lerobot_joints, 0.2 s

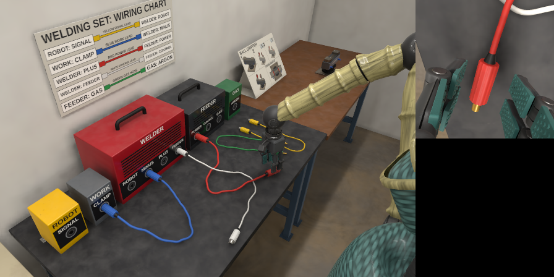R joints 162 34 1 121 -50 -53 138, 584 -401 67, -4 -8 -100, 93 -37 -1, 50. Torso joints 470. Base. Camera 147 524 932, 52 -61 -60, -76 -64 0
{"j1.pos": 161.9, "j2.pos": 34.0, "j3.pos": 1.4, "j4.pos": 121.1, "j5.pos": -50.2, "j6.pos": -52.7, "j7.pos": 138.4, "grip.pos": 44, "t1.pos": 469.6, "forward.pos": 0.0, "left.pos": 0.0, "turn_left.pos": 0.0}

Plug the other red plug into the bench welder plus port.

{"j1.pos": 159.8, "j2.pos": 34.2, "j3.pos": 1.4, "j4.pos": 121.5, "j5.pos": -52.1, "j6.pos": -50.6, "j7.pos": 138.3, "grip.pos": 36, "t1.pos": 470.1, "forward.pos": 0.0, "left.pos": 0.0, "turn_left.pos": 0.0}
